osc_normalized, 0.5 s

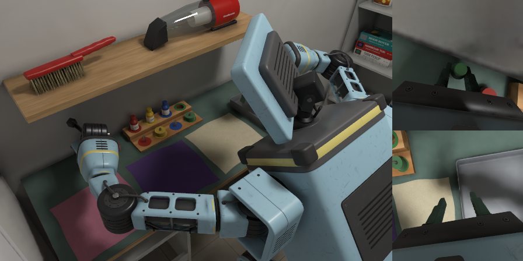R 542 -186 114, 31 3 -95, 9 -100 0, 57. L 755 452 45, 64 8 -77, 14 -99 1, 31. Base. Camera -160 636 881, 59 -46 -67, -62 -78 -1

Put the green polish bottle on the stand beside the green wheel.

[0.000, 0.000, 0.000, 0.000, 0.000, 0.000, -0.04, -0.012, -0.008, 0.231, 0.003, -0.012, -0.001, 0.51, 0.000, 0.000, 0.000]
